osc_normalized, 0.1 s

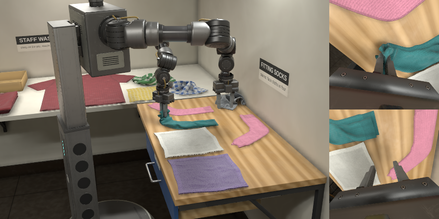R 559 -260 941, -1 0 -100, 98 -22 -1, 50. L 355 6 840, 1 -1 -100, 44 -90 1, 7. Base. Camera -364 -1725 1608, 36 86 -37, 92 -40 -3

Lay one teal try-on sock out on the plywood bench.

[0.000, 0.000, 0.000, 0.000, 0.000, 0.000, 0.09, 0.024, -0.037, 0.047, 0.001, -0.003, 0.033, 0.91, 0.000, 0.000, 0.000]
